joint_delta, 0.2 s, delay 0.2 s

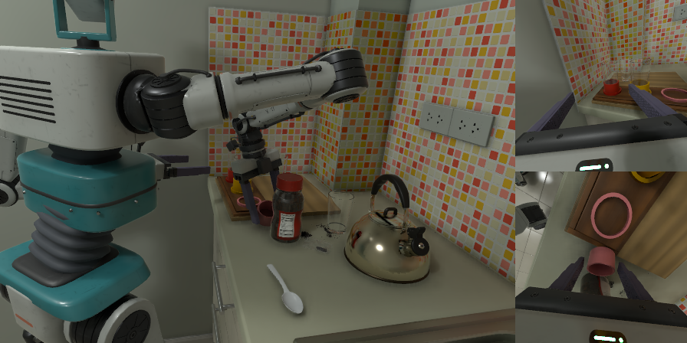R joints 111 52 -129 129 -103 78 12, 364 -286 38, 10 -26 -96, 89 -40 20, 80. L joints -6 26 -49 131 133 42 56, 436 27 98, 92 -36 -13, -36 -93 -1, 128. Torso joints 387. Base. Camera -403 -654 437, 84 45 -32, 48 -87 5

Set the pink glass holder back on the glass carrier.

R501501499501498499496474 B500500500
